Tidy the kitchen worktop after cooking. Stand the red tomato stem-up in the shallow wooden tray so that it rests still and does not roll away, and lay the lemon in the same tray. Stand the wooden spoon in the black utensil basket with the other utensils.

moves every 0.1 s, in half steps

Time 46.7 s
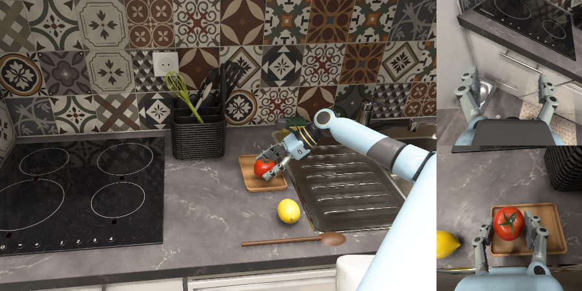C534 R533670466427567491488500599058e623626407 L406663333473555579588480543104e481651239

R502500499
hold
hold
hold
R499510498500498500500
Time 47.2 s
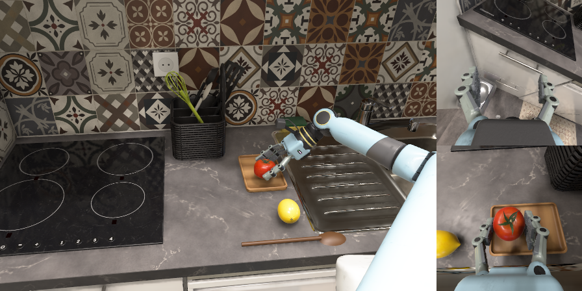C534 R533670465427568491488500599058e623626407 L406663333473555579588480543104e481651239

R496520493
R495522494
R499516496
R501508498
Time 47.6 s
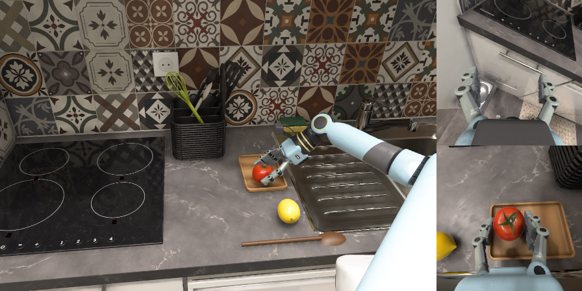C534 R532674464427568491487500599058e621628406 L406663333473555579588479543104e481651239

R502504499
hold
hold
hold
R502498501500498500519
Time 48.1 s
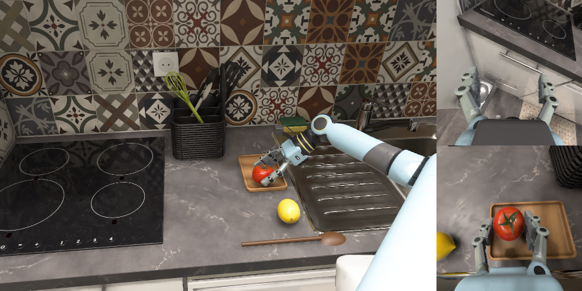C534 R532674464427568491487500599059e621628406 L406663333473555579588479543104e481651239

hold
hold
hold
hold
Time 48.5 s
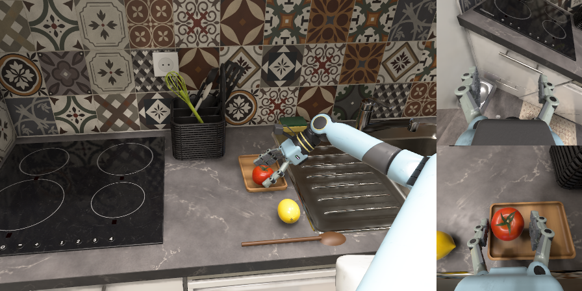C534 R532674464428568490486500599077e620628406 L406663333473555579588479543104e481651239

R502500499
hold
hold
hold
R504470499
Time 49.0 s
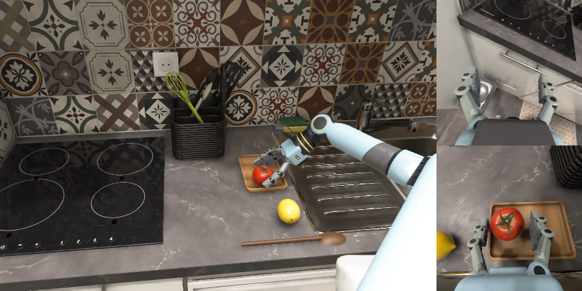C534 R532674464428568490486500599077e620628406 L406663333473555579588479543104e481651239

R509442497499498502500
R518430480501484502500
R524444461503468503500
R528464448505454504500
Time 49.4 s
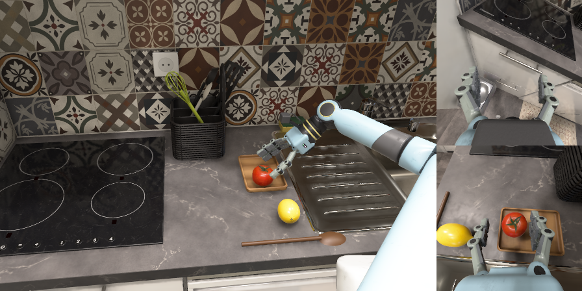C534 R536662460429567482473498596077e626622408 L406663333473554580588479543104e481651239

R528484442505448504500
R528496435505444504500
R530498436505444504500
R530498436505444504500
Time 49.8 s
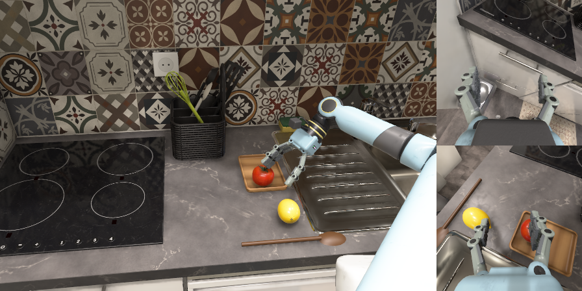C534 R541661448438567460440493580077e627621409 L406663333473555579588479543104e481651239

R529498438505446504500
R528498442505450504500
R526498447503454503500
R525498453503458503500
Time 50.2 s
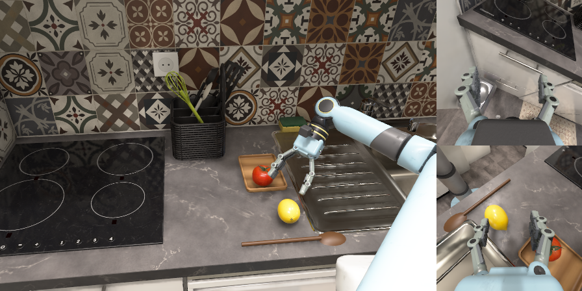C534 R546660437452567444418488556077e626622409 L406663333473555579588480543104e481651239

R520498460503462503500
R517500465502468501500
R515500471502474501500
R510500482
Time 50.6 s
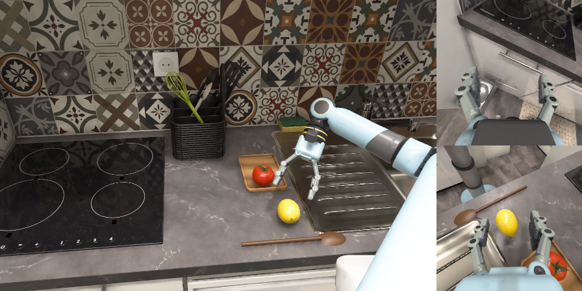C534 R549660430463568437409486538077e624624408 L406663333473555579588479543104e481651239

R506500493500494500500
hold
hold
hold
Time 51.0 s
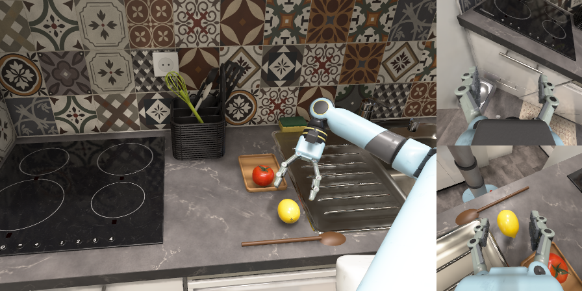C534 R549660430464568436408487537077e624624408 L406663333473555579588479543104e481651239

R499516496
R498532493500502500500
R495546488
R495548488502502501500
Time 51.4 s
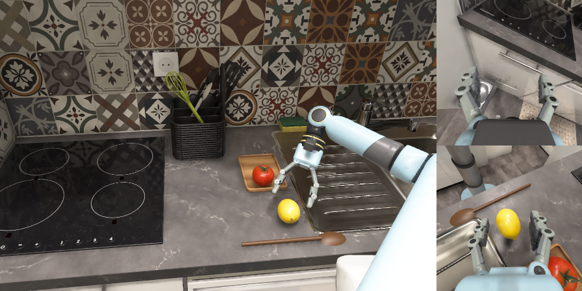C534 R548666428464568436408487538077e623627406 L406663333473555579588480543104e481651239

R495546488
R497540491
R496532493
R498524493
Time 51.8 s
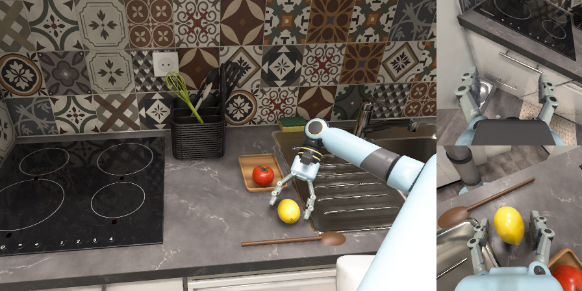C534 R547674426463568437409486538077e621631403 L406663333473555579588480543104e481651239

R499514496
hold
hold
hold
R502500501500502500471
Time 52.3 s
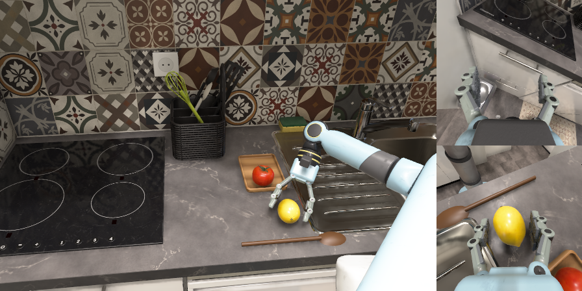C534 R547675426463568437409486538077e620632403 L406663333473555579588479543104e481651239

hold
R502500501500500500500
hold
hold
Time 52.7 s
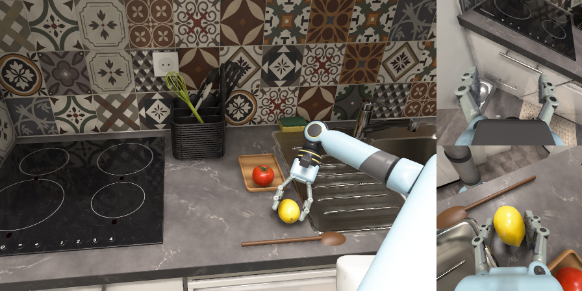C534 R547675426463568437409486539057e620632403 L406663333473555579588480543104e481651239

hold
hold
hold
R499470510500506500500
R495438524499512502500
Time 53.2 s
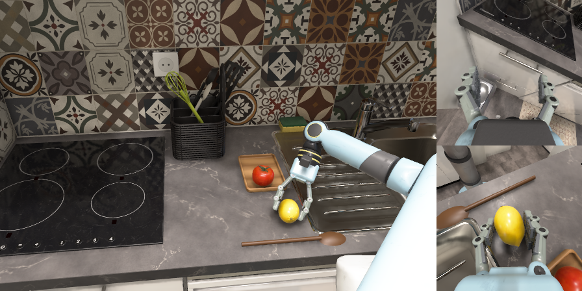C534 R546674426463568437409487540055e621631403 L406663333473555579588479543104e481651239

R490408539499520502490
R487402548499526502500
R482420572500536500500
R477452596498548499500
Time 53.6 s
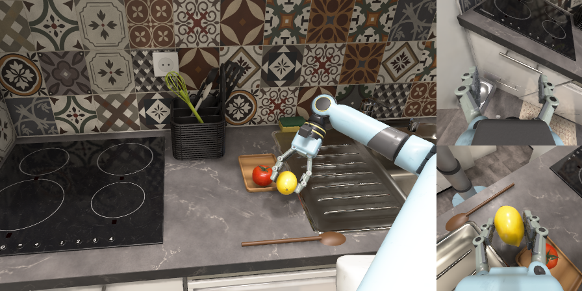C534 R544656437452569445418486555054e625621409 L406663333473554580588479543104e481651239

R472480613498556501500
R471494619499560502500
R472500621501562502500
R474502620502560501500
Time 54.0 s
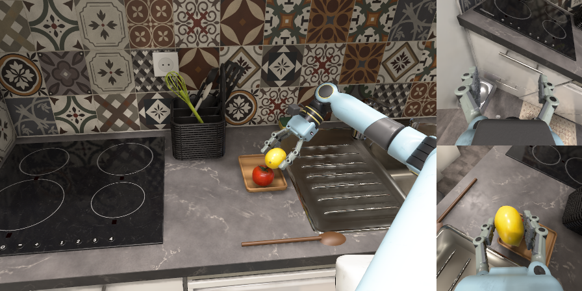C534 R538654460435568466445488582053e620620413 L406663333473555579588480543104e481651239

R477512610502556501500
R479526598502550501500
R485542579502540501500
R490554560502530499500
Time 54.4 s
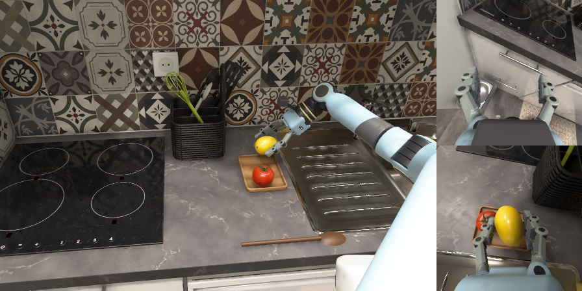C534 R533658479427568489475488596053e611621414 L406663333473555579588480543104e481651239

R494556542502524499500
R497548530502518499500
R499530516
R500512506500504500500
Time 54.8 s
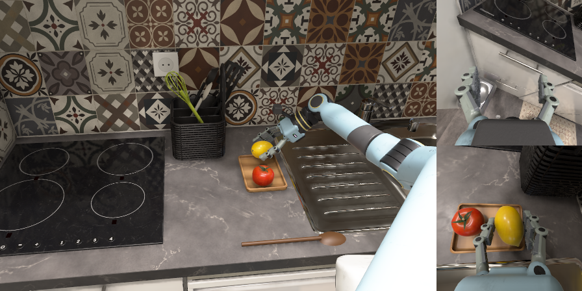C534 R532667486427568499486487598053e606623414 L406663333473555579588480543104e481651239

hold
hold
hold
hold
R502514499502500501500
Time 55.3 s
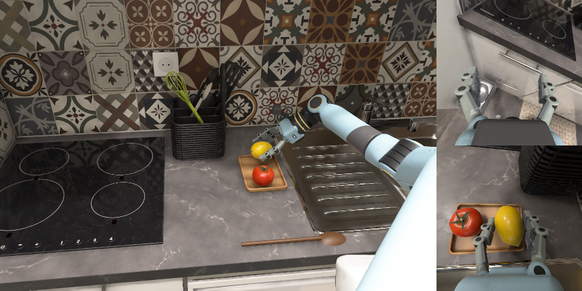C534 R532668486427568499487487598053e606623414 L406663333473555579588479543104e481651239

R502528499
R502534499
R502524501
R502512501
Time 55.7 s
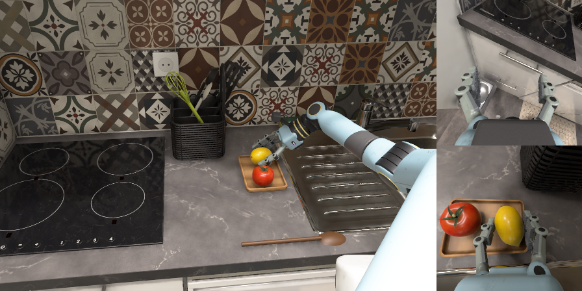C534 R532674486427568500487486598053e604624413 L406663333473555579588480543104e481651239

hold
R502498499
hold
hold
R502500499500500500513
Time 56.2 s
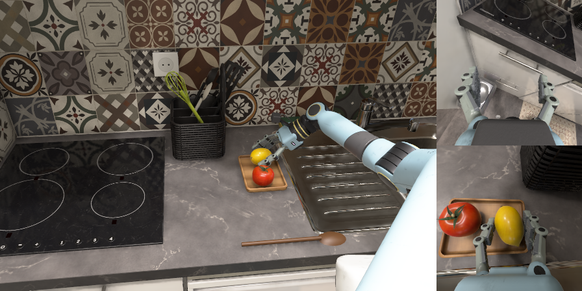C534 R532674486427568500487486598053e604625413 L406663333473555579588479543104e481651239

hold
hold
hold
hold
hold
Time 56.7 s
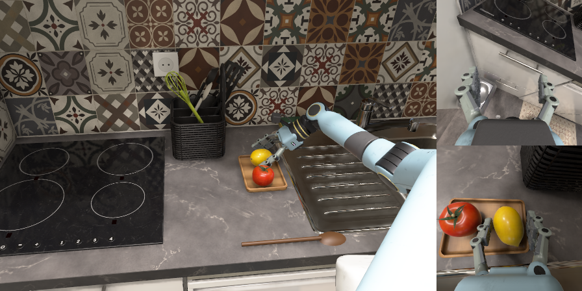C534 R532674486427568500487486598066e604625413 L406663333473555579588479543104e481651239

R505468497500500500474
R511438491501500498500
R522432463501500490500 L502498499
R532454428500500479500
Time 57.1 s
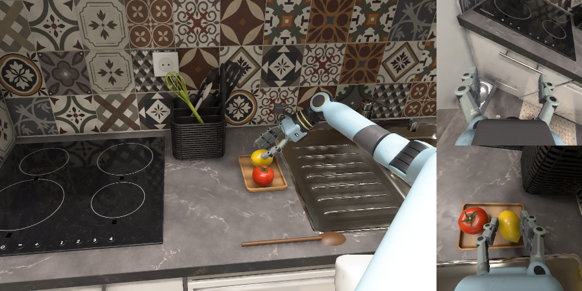C534 R534664482430572501487486598040e612623413 L406663333474555580588479543104e481651239

R537480398499502470500
R538496388497502468500
R538506382495500467500
R540506382496500465500
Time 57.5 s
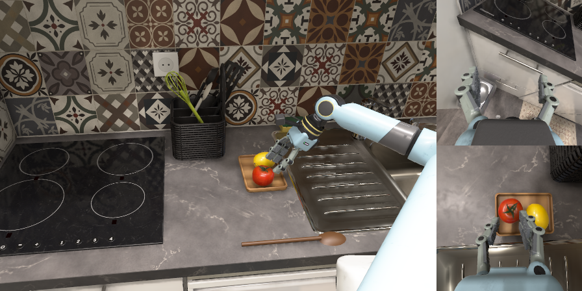C534 R542663460448585502486490599040e632617409 L406663333473554580588479543104e481651239

R542508383496500465500
R543506384496500465500
R543506384496502465500
R543506386498502464500
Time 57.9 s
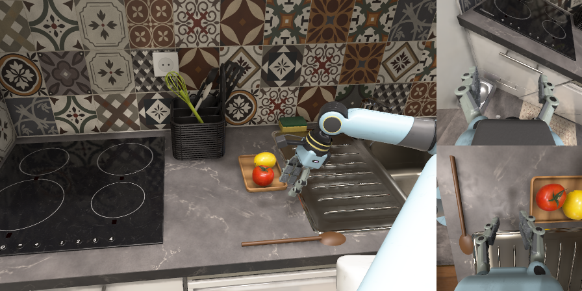C534 R550664437469595502486494599040e641607409 L406663333473554580588479543104e481651239

R543506386498502464500
R544506388496500465500
R542506396497502468500
R538512409499502470500
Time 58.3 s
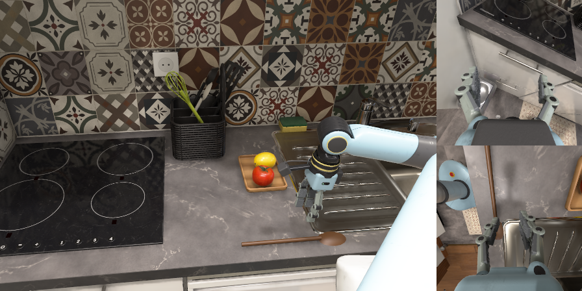C534 R557664415491600502487497599040e641615404 L406663333473555579588480543104e481651239

R527530433498502479500
R517550457496500484500
R510558480
R504552493
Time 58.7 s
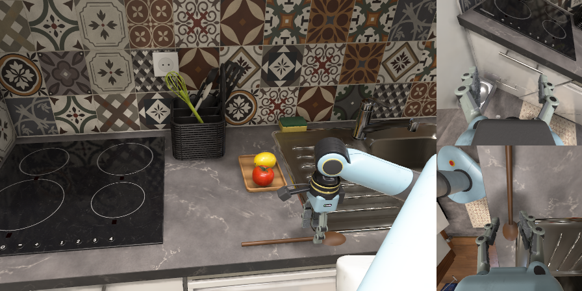C534 R560674408500600500487500599040e636634391 L406663333473555579588479543104e481651239

R502532501
hold
hold
hold
R500502500
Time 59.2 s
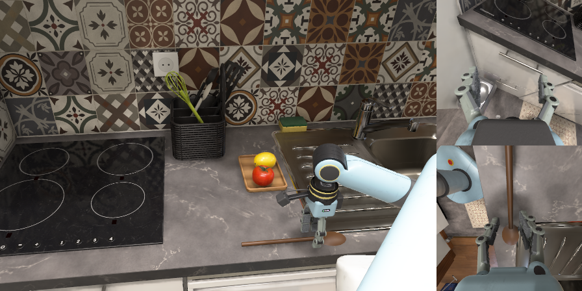C534 R560676408500600500487500599040e635637388 L406663333473555579588480543104e481651239

R498504501
R495506503502502501500
R493506502
R491506502
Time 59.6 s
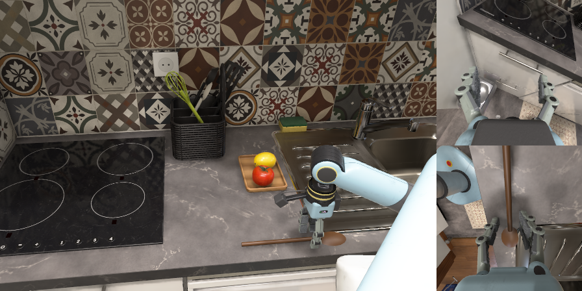C534 R559678408500600501488499599040e633639386 L406663333473555579588480543104e481651239

R491506502
R496508501500502500500
R500510500
R502510501
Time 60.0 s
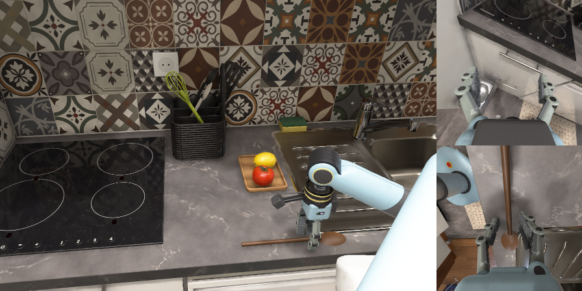C534 R557679408500600500489500599040e630642384 L406663333473555580588480543104e481651239

R502500501
hold
hold
hold
hold
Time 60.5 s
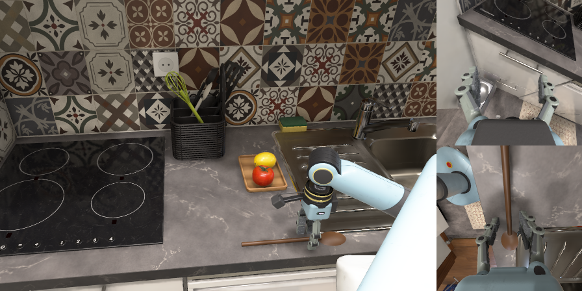C534 R557679408500600501488500599040e630642384 L406663333473555580588479543104e481651239

hold
R502500501500500500468
hold
hold
hold
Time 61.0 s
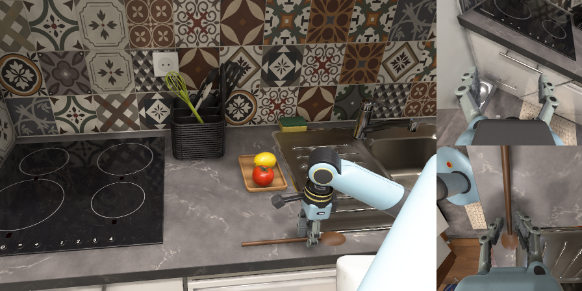C534 R557679408500600500488500599017e630642384 L406663333473555579588480543104e481651239

hold
hold
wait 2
R486482525509500505500
R472462550518498510500
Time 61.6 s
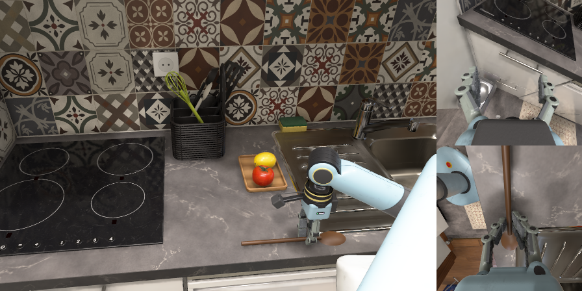C534 R557678409499600502489498599010e630642385 L406663333473555580588480543104e481651239

R461444574528496512500
R456440585531496514500
R453438594536496513500
R452440598539496510500
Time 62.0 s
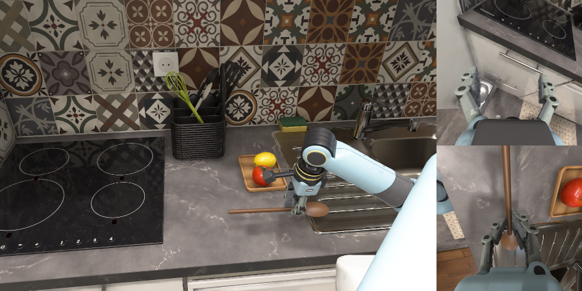C534 R548667426491597522487477596010e624640392 L406663333473555579588480543104e481651239

R453442601542494506500
R454444603543492504500
R458440604546492501500
R461438601549490498500
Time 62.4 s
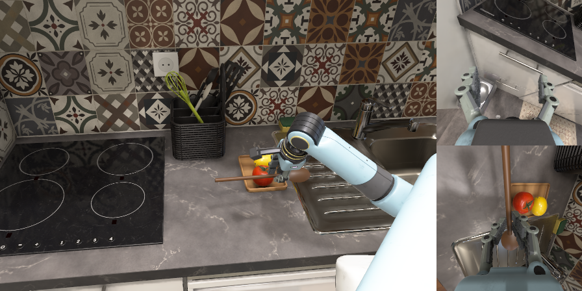C534 R539655446487587548483451585010e612643394 L406663333473555579588480543104e481651239

R462432599550490492500
R463430595552488488500
R462424593553488483500
R461422587554488479500
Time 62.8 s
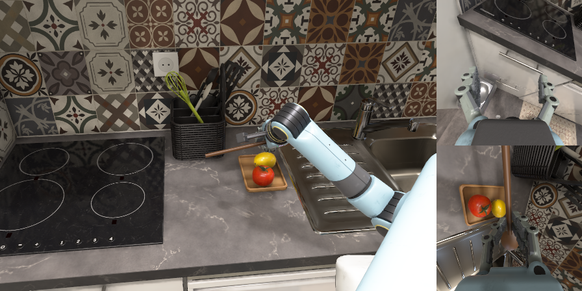C534 R531642466488568573472427563010e598645394 L406663333473555579588480543104e481651239

R460418576554488474500
R459420565553488470500
R457420554550488467500
R453424544548488464500
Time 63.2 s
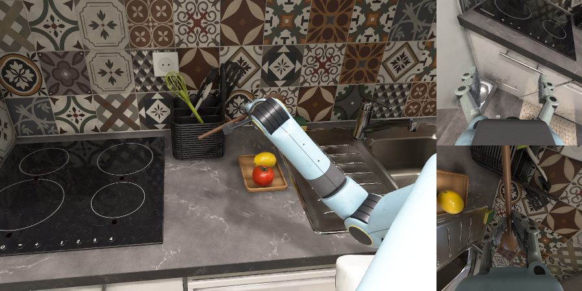C534 R522626480492542591452419533010e583645392 L406663333473555579588480544104e481651239

R450424533545488461500
R446430526544490459500
R443432516542490458500
R438436511542490458500
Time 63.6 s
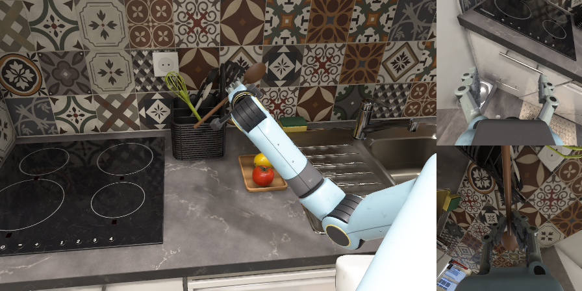C534 R511612486493516598429430506010e570643389 L406663333473555579588480544104e481651239

R435440501540490456500
R430446496539490455500
R426452490537492455500
R425456486537492455500
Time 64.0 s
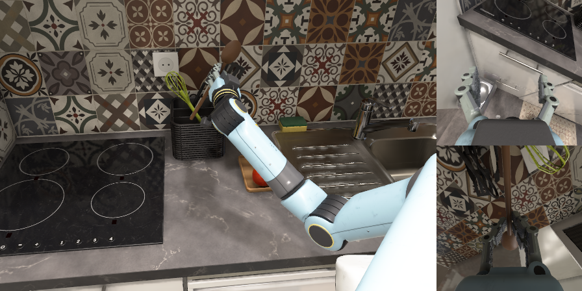C534 R497600486488493599411456486010e560641386 L406663333473555579588480543104e481651239

R425472479534492456500
R430488477531492459500
R435498478527494464500
R444502479524494470500
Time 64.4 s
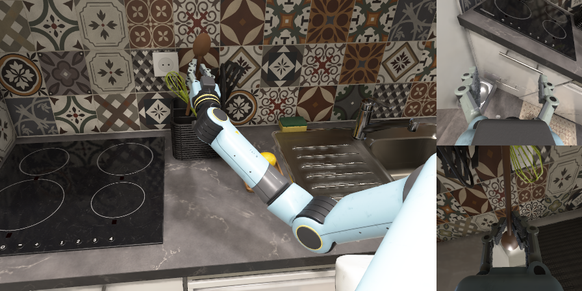C534 R482596482479476595404487476010e553639383 L406663333473555579588480543104e481651239

R451504481520494475500
R463506485515496479500
R480502492510498488500
hold
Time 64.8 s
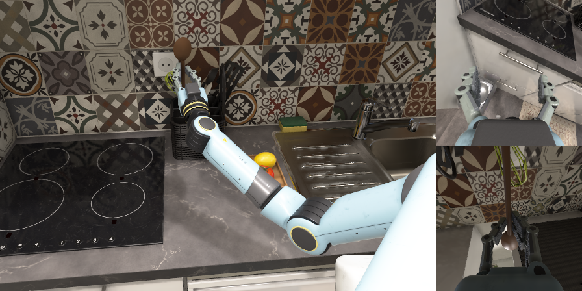C534 R474597479473469591404504473010e550638381 L406663333473555579588479543104e481651239

hold
hold
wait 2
R504498499
hold
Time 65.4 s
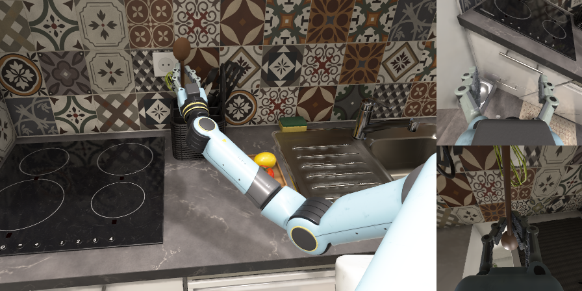C534 R474597479473469591404504473010e550638381 L406663333473555579588479543104e481651239

hold
hold
R502520507
R500540513498500499500
R501562519
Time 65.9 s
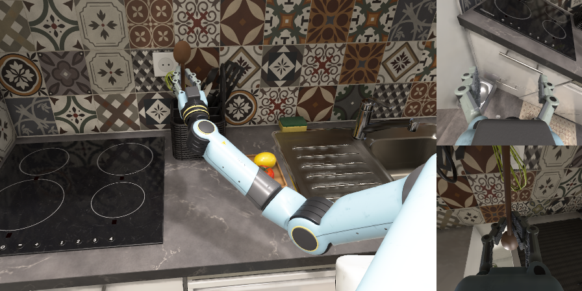C534 R474601480473469591404504473010e551638381 L406663333473555579588479543104e481651239

R499566523499500498500
R499572525497500497500
R501570525496500499500
R501572523494500500500
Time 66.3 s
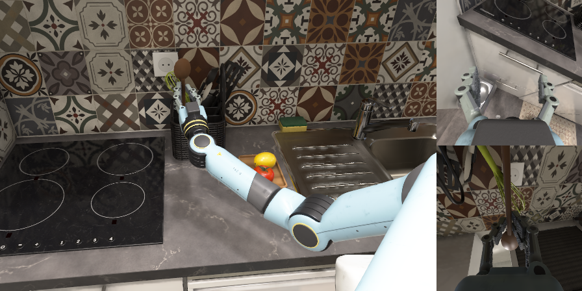C534 R473615485472471592404505472010e551637383 L406663333473555579588479543104e481651239

R501570523494502500500
R499568523494502500500
R500564521
R501554517496500499500
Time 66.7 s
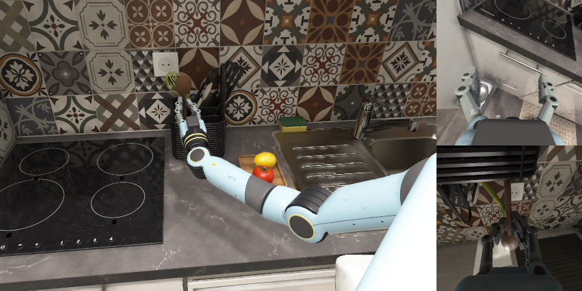C534 R472629489473474593404504473010e549634386 L406663333473555579588480543104e481651239

R502546513496500499500
R503534511
R502528507
R503514505498500499500
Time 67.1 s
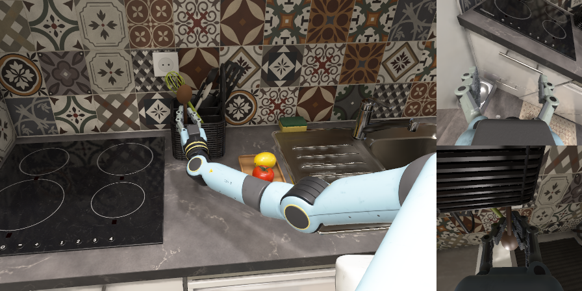C534 R472636492473475593404504473010e547630389 L406663333473555579588480543104e481651239

hold
hold
hold
R502500499499500502521
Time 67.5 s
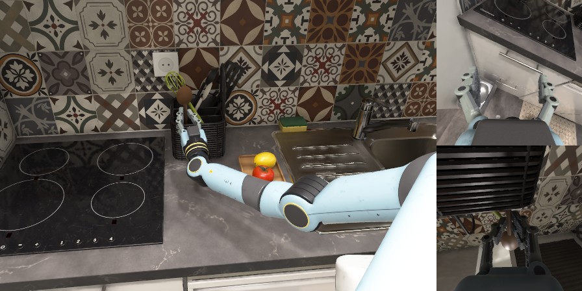C534 R472637492472476593404504473010e547630389 L406663333473555580588479543104e481651239

hold
R502498499500500500500
hold
hold
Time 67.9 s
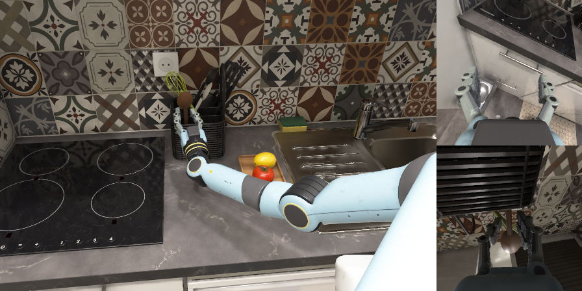C534 R472637492472476593404504473032e547630389 L406663333473555579588479543104e481651239

hold
R502500501
hold
hold
hold
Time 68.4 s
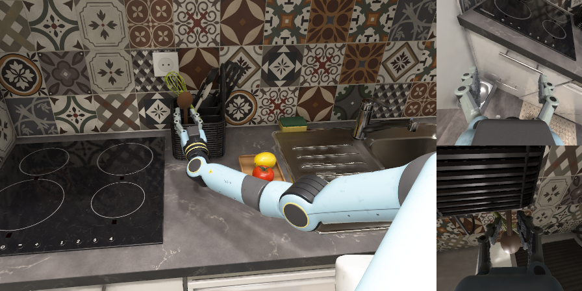C534 R472637492472476593404504473032e547630389 L406663333473555579588479543104e481651239

R510496474500500500540
R516490446500500500540
R525480424496500499540
R530462421494498500540
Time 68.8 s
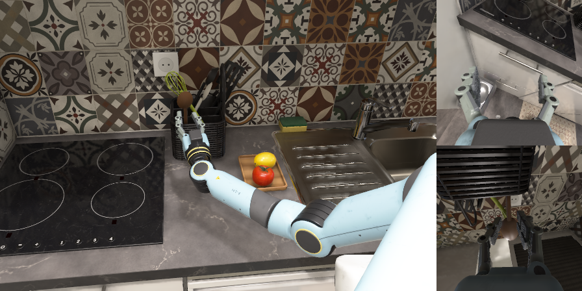C534 R475635482473478594404504473032e553640381 L406663333474555580588479543104e481651239

R533452433490500499540
R531446445487500496540
R530446457487500496540
R526452462489498497540
